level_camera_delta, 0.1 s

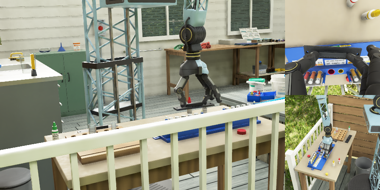R 203 331 1371, 1 100 0, 95 -1 30, 75, tips 0 -49 176, 30 100 174, 0 49 178, -30 102 173. Camera 432, -1 21 98, 100 5 0

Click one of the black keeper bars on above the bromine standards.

R565483481500494500485t500506500i500499501m500491499r500495502
